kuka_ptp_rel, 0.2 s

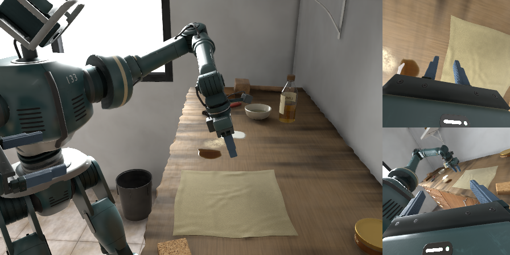R joints 20 36 2 128 -64 72 -22, 348 -111 1119, 4 100 -7, 97 -5 -24, 110. L joints -37 117 32 118 -93 72 90, 431 371 975, 22 21 -95, 69 -72 0, 36. Torso joints 372. Camera 960 -298 1417, -66 63 -40, 70 72 -2

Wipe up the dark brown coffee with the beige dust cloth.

L: PTP_REL {A1 -2.78, A2 0.73, A3 -1.04, A4 -0.01, A5 -2.30, A6 -2.93, A7 1.83}
